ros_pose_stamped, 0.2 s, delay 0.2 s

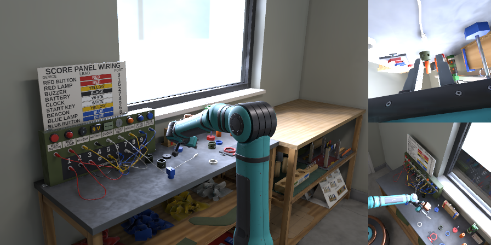R 701 -256 919, 37 -73 -58, 90 44 1, 25. Camera -524 739 1508, 76 -58 -28, -61 -80 1
pose: {position: {x: 0.7012, y: -0.2560, z: 0.9192}, orientation: {x: 0.470, y: 0.754, z: -0.239, w: 0.391}}
gripper: {position: 0.0253}

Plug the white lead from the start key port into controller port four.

pose: {position: {x: 0.7005, y: -0.2617, z: 0.9074}, orientation: {x: 0.486, y: 0.742, z: -0.252, w: 0.387}}
